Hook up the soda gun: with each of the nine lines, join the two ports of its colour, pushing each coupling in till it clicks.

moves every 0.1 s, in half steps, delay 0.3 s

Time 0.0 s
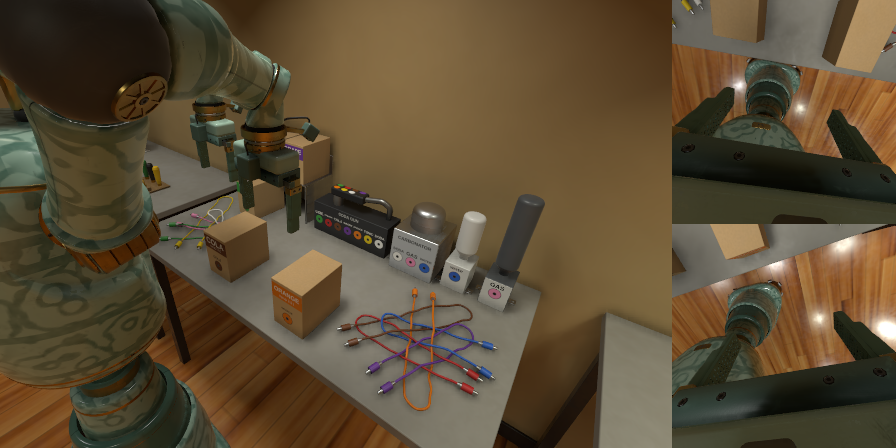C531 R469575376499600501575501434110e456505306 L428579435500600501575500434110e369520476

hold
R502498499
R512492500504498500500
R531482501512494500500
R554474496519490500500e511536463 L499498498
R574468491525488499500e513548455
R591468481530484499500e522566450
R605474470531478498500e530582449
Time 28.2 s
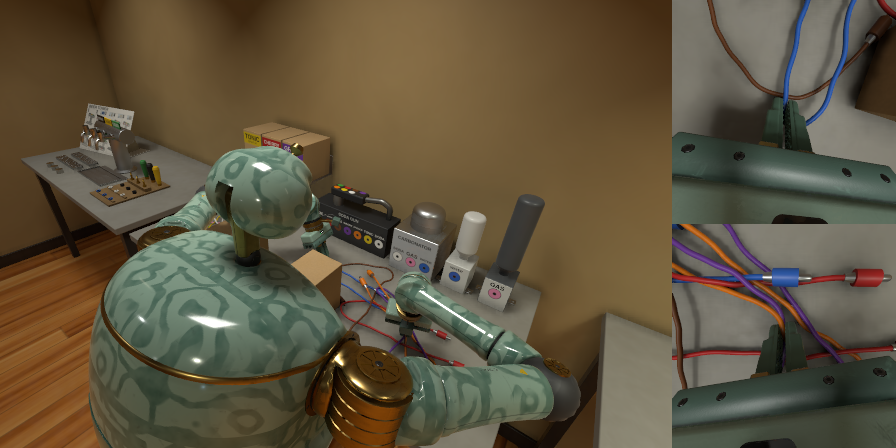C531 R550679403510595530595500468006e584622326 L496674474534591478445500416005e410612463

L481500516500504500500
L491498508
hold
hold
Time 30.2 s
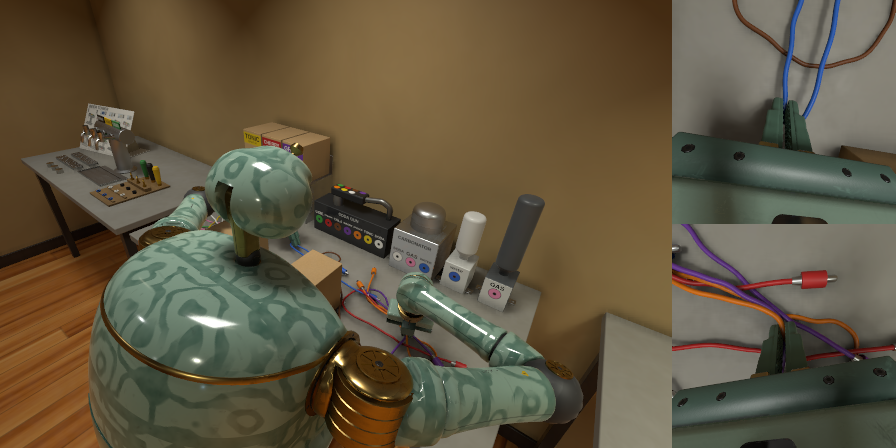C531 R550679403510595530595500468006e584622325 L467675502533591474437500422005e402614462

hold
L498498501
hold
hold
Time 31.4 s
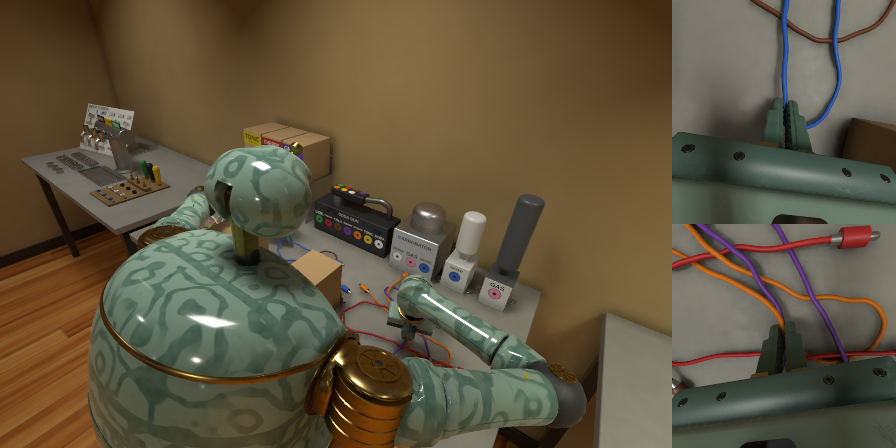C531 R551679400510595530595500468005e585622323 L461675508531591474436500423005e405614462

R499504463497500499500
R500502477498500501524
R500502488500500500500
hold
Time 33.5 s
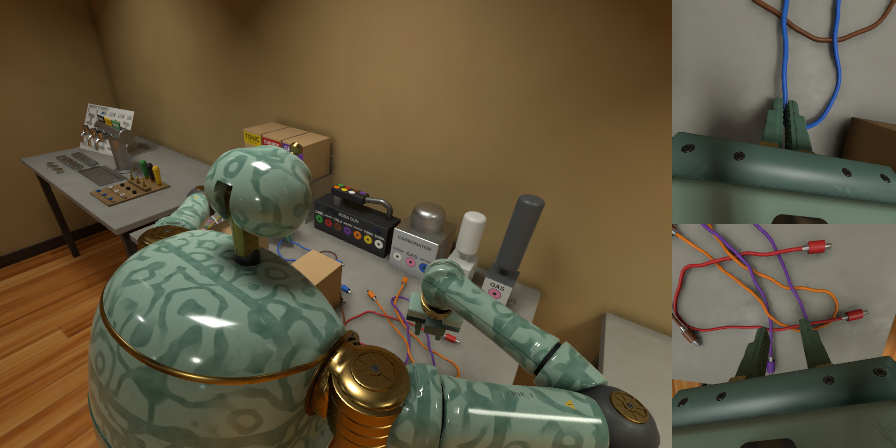C531 R557653381509596527595500469035e587606303 L461674508530592475436500423005e405613462

R524468493497500499500 L481488504511500514500
R511484496 L489494502505500509500
hold
R500500500500500500500
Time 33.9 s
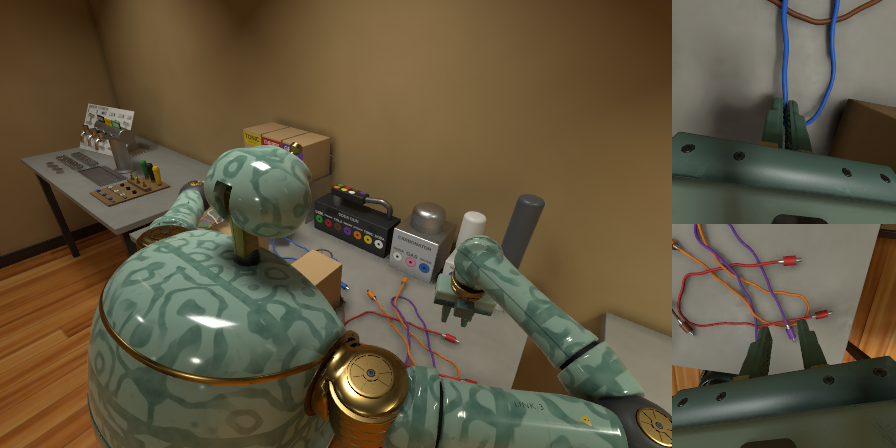C531 R567639378508596525595500469030e586600297 L455672509517598487436501423005e400609462

hold
B500501500
B500508500
B500520500
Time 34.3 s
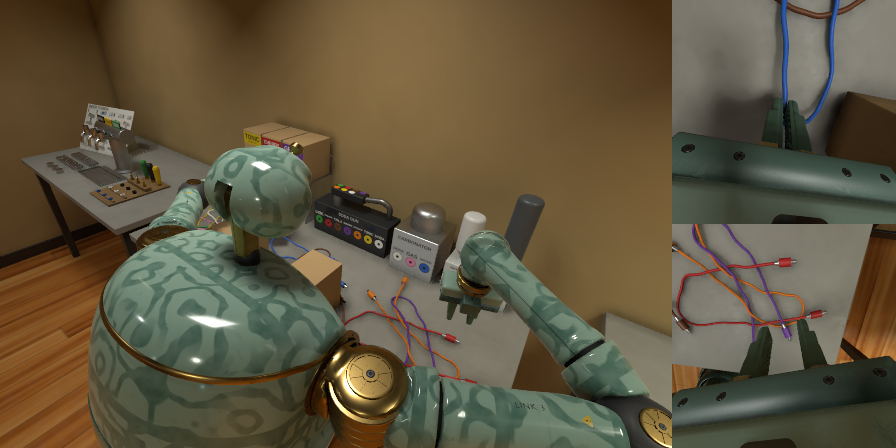C531 R569637377508597524595500469030e586599296 L454671510513599489436500423005e400609462

B500533500
B500544501
B500550501
B500551500
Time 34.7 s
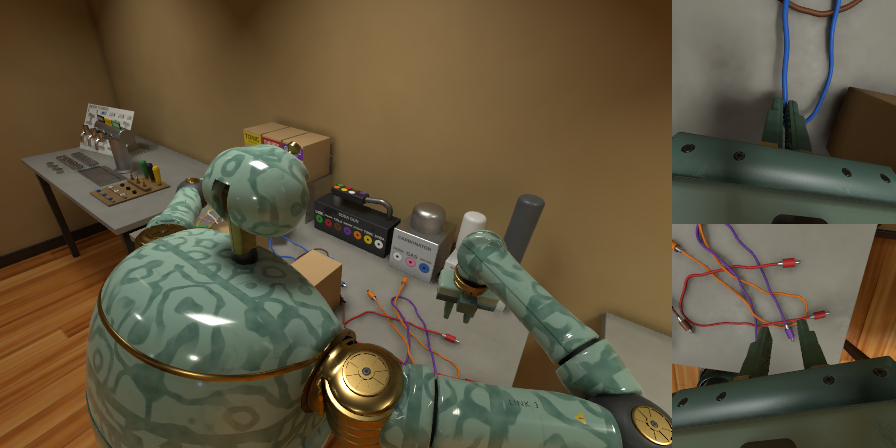C531 R566637379508597525595500469030e583599299 L452671512513599489436500423005e397609464

B500547500
R502500496 B500540500
B500529500
B500515500
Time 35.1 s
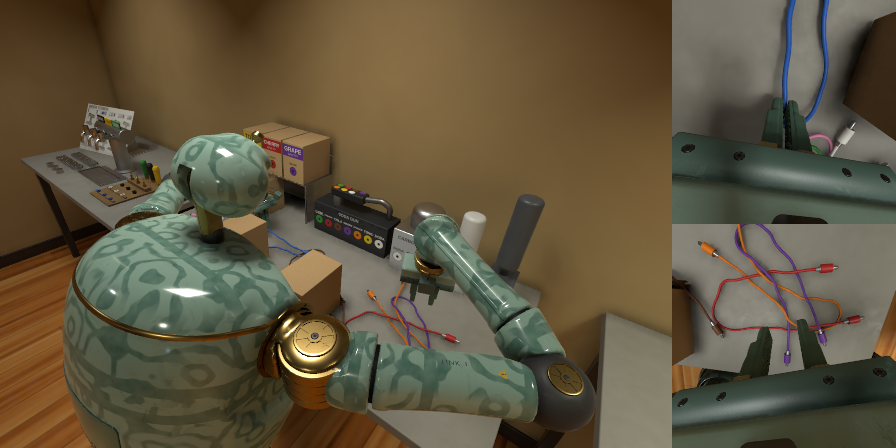C531 R549637393508597524595500470030e567599312 L434671525513598489436500423005e380609477

hold
hold
hold
hold
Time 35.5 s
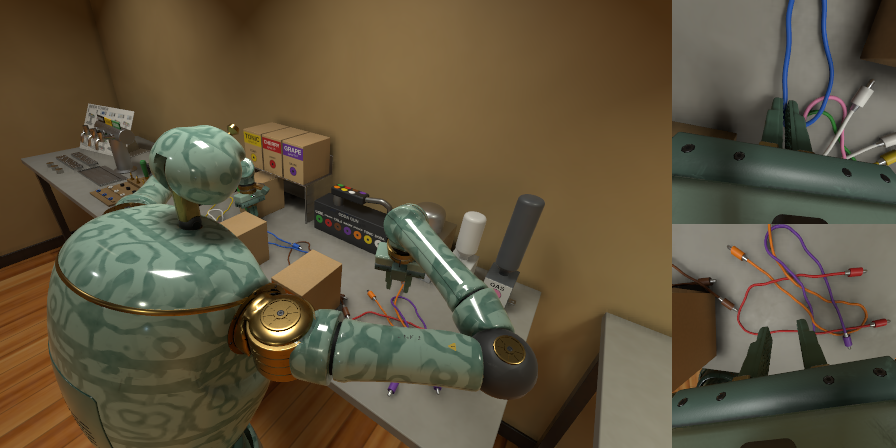C531 R538637401508597524595499469030e556599320 L423671533514598489436500423005e369609485

hold
hold
hold
L499500498
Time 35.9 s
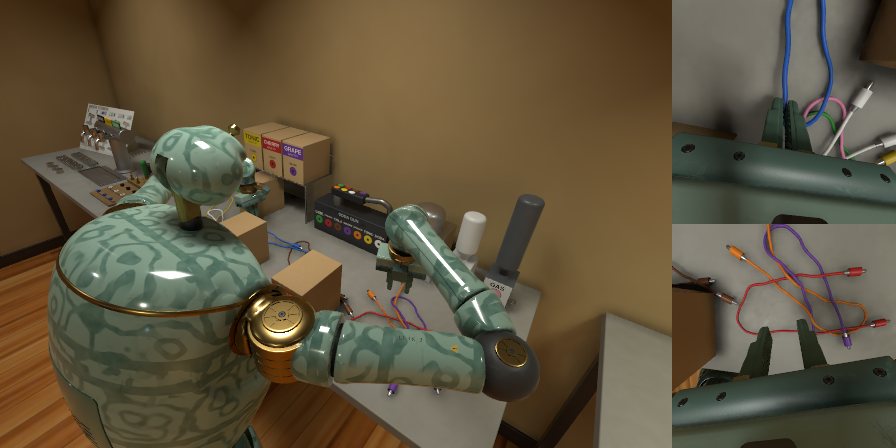C531 R539637401508597524595500469030e557599320 L424671533513599489436500423005e370609485

L502510496499500498500
L507520496498500497500
L512534493497500495500
L513542490496500493500
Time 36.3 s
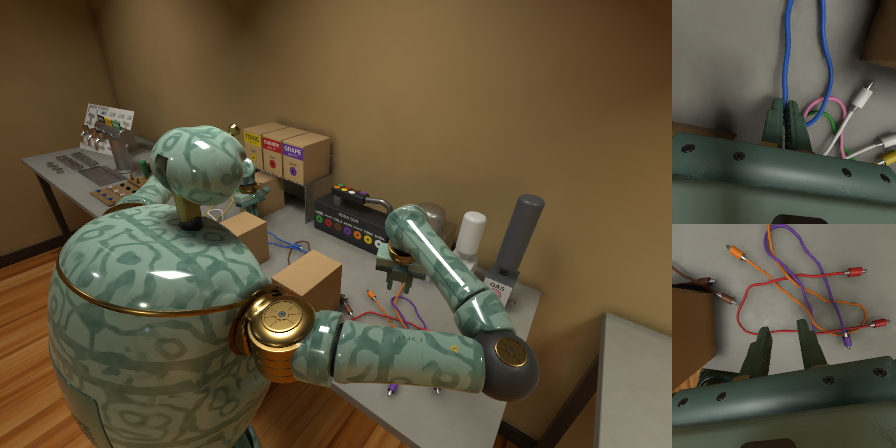C531 R539637401508597524595500469030e557599320 L424671533513599489436500423005e370609485

L511536491496500493500
L508526493497500495513
L505514497
hold
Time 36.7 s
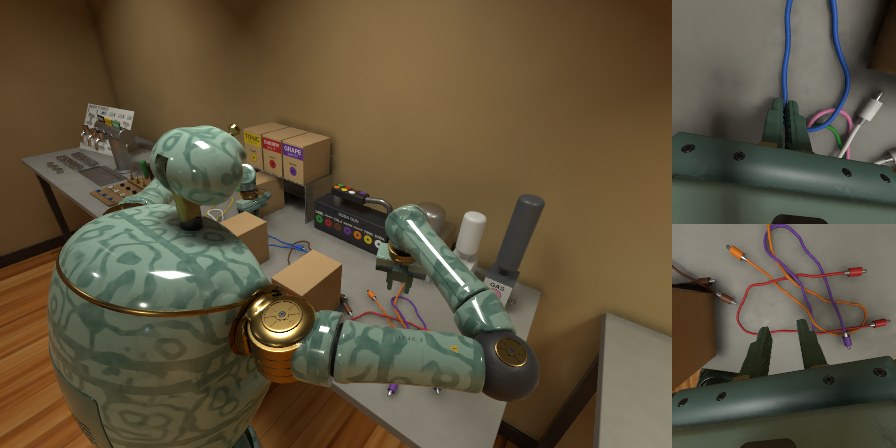C531 R539637401508597524595500469030e557599320 L426678531516598486436500423005e371612485

hold
hold
hold
L502502499500500500503
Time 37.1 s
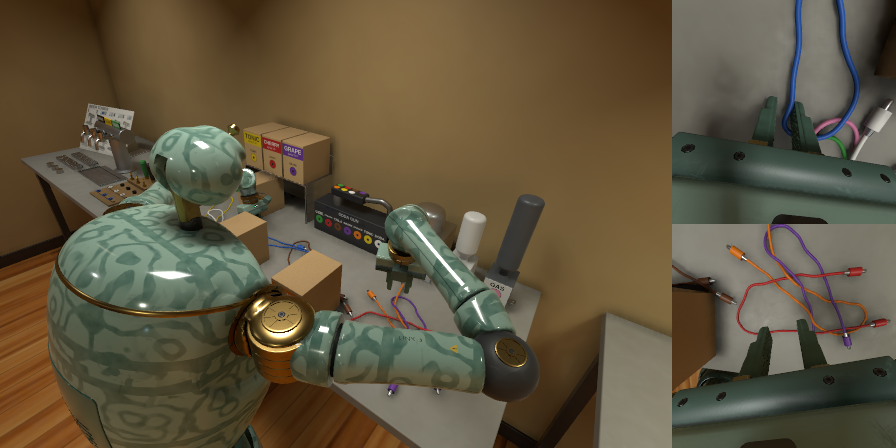C531 R539637401508597524595500470030e557599320 L427681531519597485436500423017e372614485

L502494499
L500482500500500500506
L497460502501500502500
L497444502502500503507
L497434499
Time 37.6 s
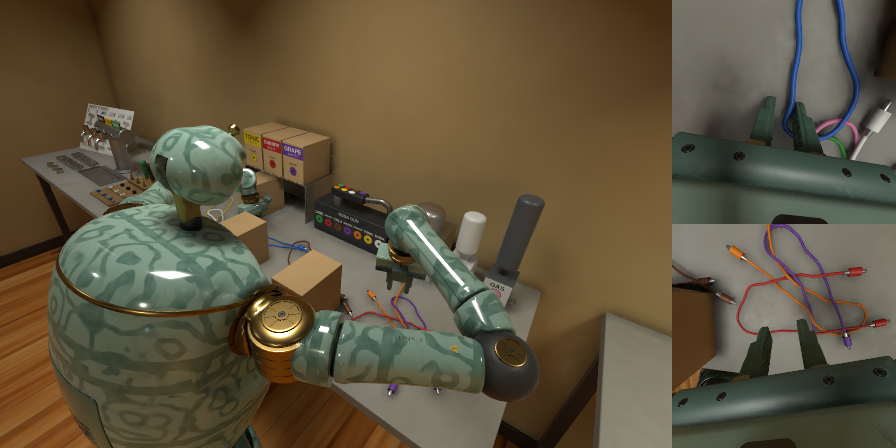C531 R539637401508597524595500469030e557599320 L428681531518597485436500423026e372614485

L499430498501500502503
L506424490501498502500
L514420480500496500500e489458497
R499498505500494500500 L519416470499494498500
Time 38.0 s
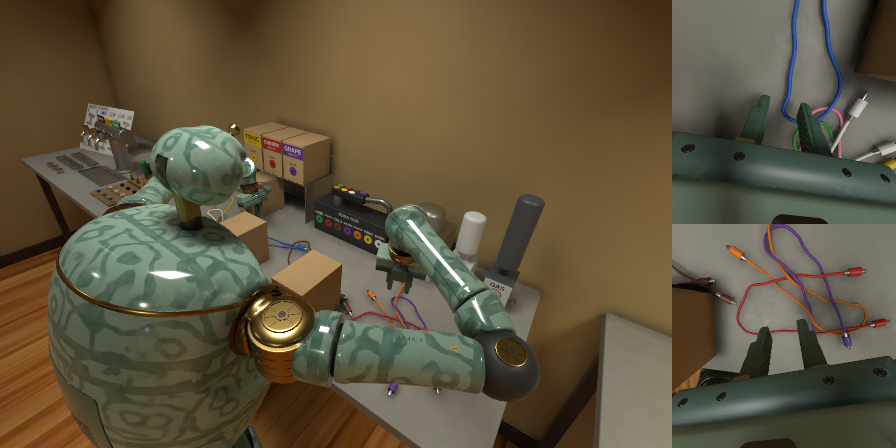C531 R539637401508597524595500469030e557599320 L427668531517598486436500423036e370610485

R495498515500486500497 L524414462496494498500
R491500528500476500500 L528422458496494498500
R489500541500466500500 L535430454496494498497
R487500552498454501500 L543448442496494498500
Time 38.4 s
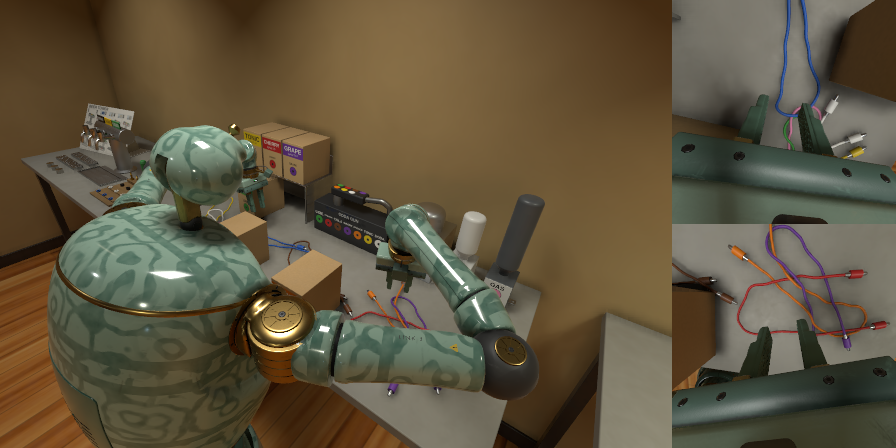C531 R539637402507597525596500473030e557599320 L430651526518598487439501421036e367601484

R483500561498446501496 L549468434
R481500567500442500500 L554482426499496498500
R482500564500444500500 L557490424499496498497
R485498553500452500500 L556492425499496498500e520486502
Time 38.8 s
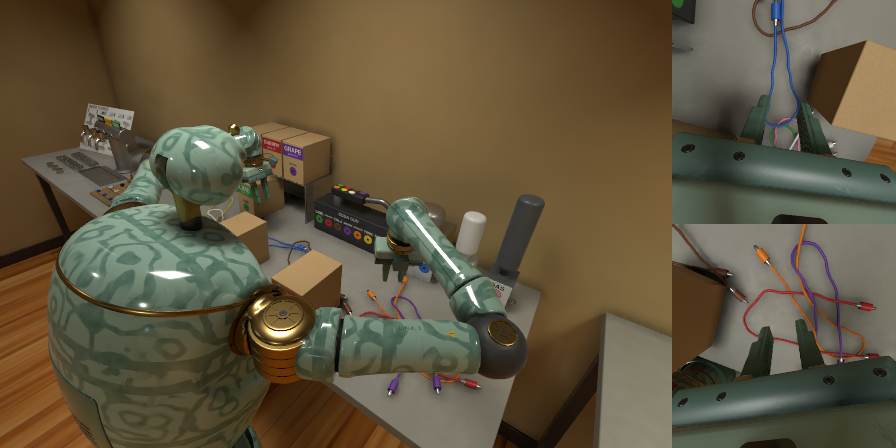C531 R536637412499597525600500502023e558601329 L438637514520597486443500418033e367595484

R489498544500460500500 L550492431499496498500e522482501
R492498530502472499500 L535494449
R492498518502482499500 L523496468
R495500508 L510498485497500499500
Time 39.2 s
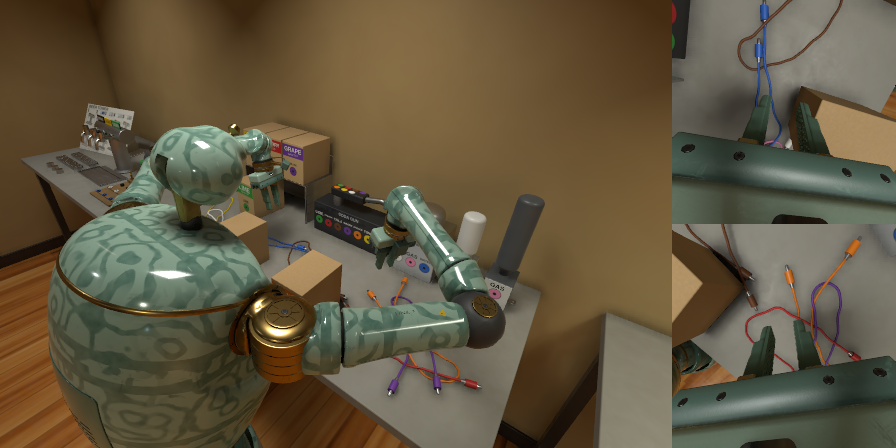C531 R533637425490597522592501540023e557603344 L450635498521597487445501416030e370592484

hold
hold
R499498498500500500500
L500500500 B501507500
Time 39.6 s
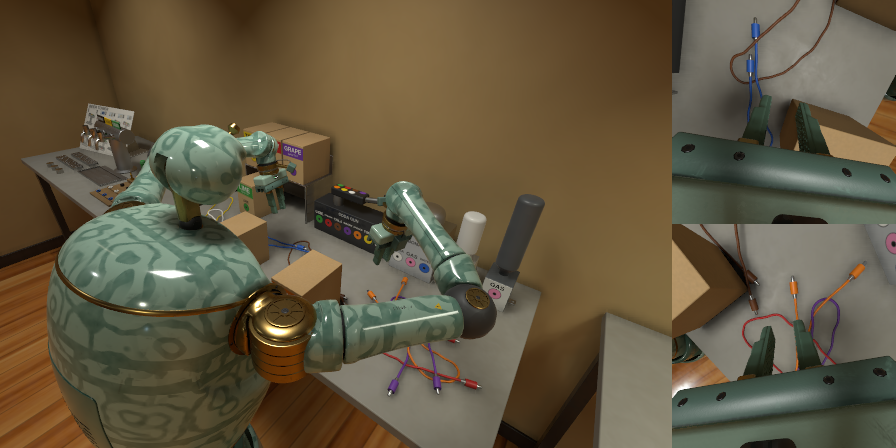C531 R532637429487597521586500551023e556604349 L454635492521597486446500416030e373590484

B503518501
B505531501
R496498505499500498500 B506542501
B507551501
B508557501
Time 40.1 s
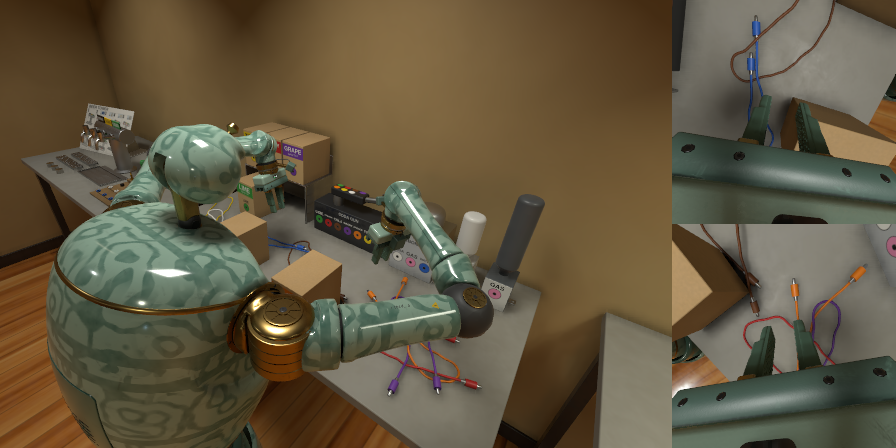C531 R530637431487597521586500551023e554604352 L453634494521597486446500416030e371590487

B509560501
B509562501
B509560501
B508554501
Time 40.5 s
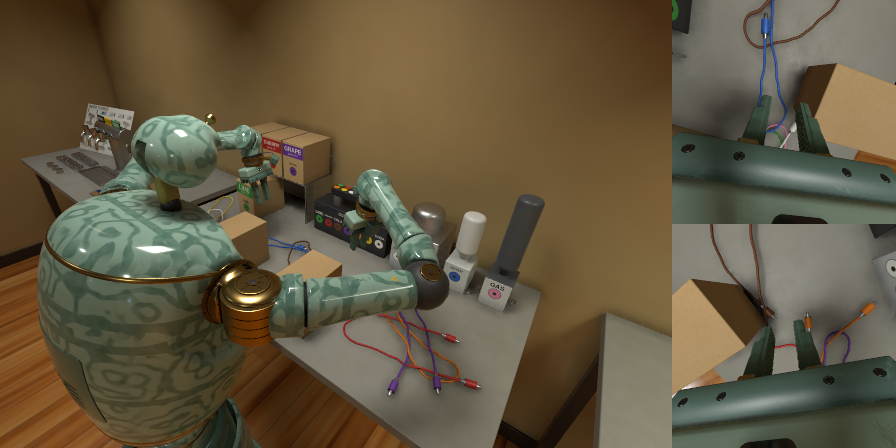C531 R514637447488597521586500551023e539604368 L437635510521597486446500416030e355590502

B507547501
B505537501
B503524501
B502512500
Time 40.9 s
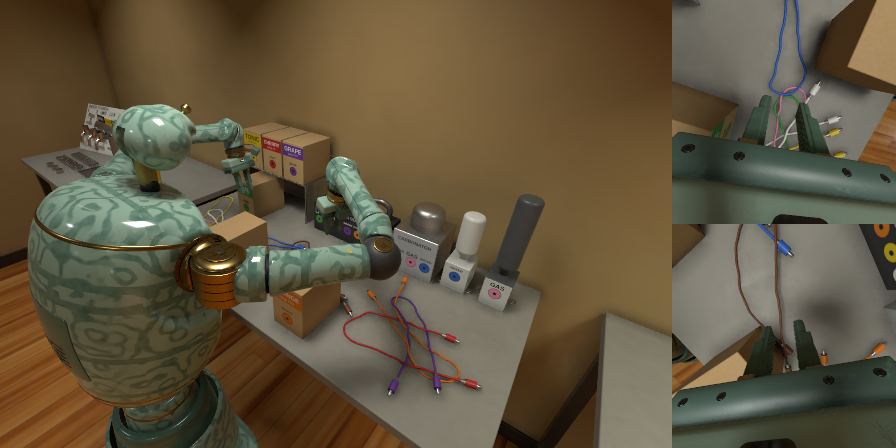C531 R495637467488597521586500551023e521604388 L418635530522597486446500416030e337591521

hold
R502500496
hold
hold
